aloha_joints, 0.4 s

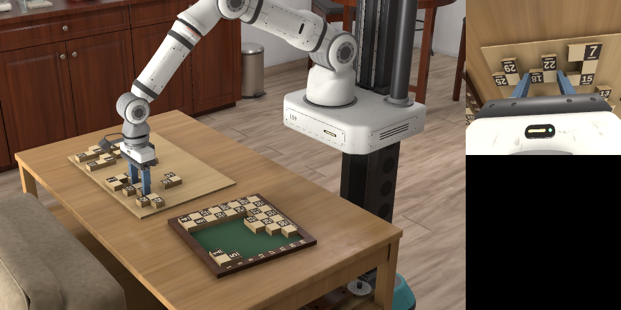R joints 7 57 81 0 43 -7, 686 -82 30, -1 0 -100, -1 -100 0, 54. Torso joints 562. Base. Camera 1389 1277 835, -54 -72 -43, -80 60 -2
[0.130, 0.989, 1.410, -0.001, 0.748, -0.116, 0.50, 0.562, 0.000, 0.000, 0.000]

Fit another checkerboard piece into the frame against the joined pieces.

[0.128, 0.952, 1.418, -0.003, 0.777, -0.112, 0.41, 0.562, 0.000, 0.000, 0.000]
